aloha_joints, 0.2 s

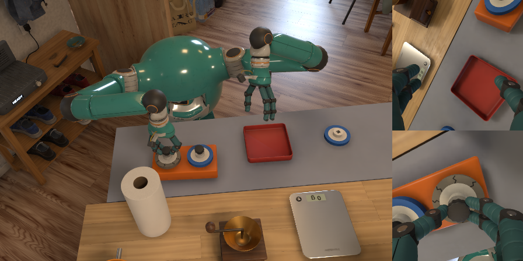R joints 144 65 -78 100 -62 101 10, 471 -120 1005, 0 0 -100, -49 -87 0, 22, tips 0 -20 145, 12 19 146, -12 19 146. L joints 127 82 -38 116 -78 105 -97, 474 202 1105, 50 -17 -85, -85 -30 -44, 108, tips 0 63 145, 12 -62 147, -12 -62 147. Torso joints 317. Base. Camera 1276 -94 1980, -66 7 -75, 20 98 -9
[2.210, 1.433, -0.663, 2.020, -1.366, 1.826, -1.695, 0.85, 0.000, 0.063, 0.145, 0.012, -0.062, 0.147, -0.012, -0.062, 0.147, 2.508, 1.133, -1.361, 1.750, -1.082, 1.761, 0.166, 0.17, 0.000, -0.020, 0.145, 0.012, 0.019, 0.146, -0.012, 0.019, 0.146, 0.317, 0.000, 0.000, 0.000]

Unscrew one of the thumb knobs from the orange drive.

[2.212, 1.431, -0.663, 2.020, -1.367, 1.827, -1.693, 0.86, 0.000, 0.064, 0.146, 0.012, -0.062, 0.147, -0.012, -0.062, 0.147, 2.453, 1.129, -1.284, 1.754, -1.106, 1.802, -0.303, 0.05, 0.000, 0.003, 0.135, 0.012, 0.002, 0.140, -0.012, 0.002, 0.140, 0.317, 0.000, 0.000, 0.000]
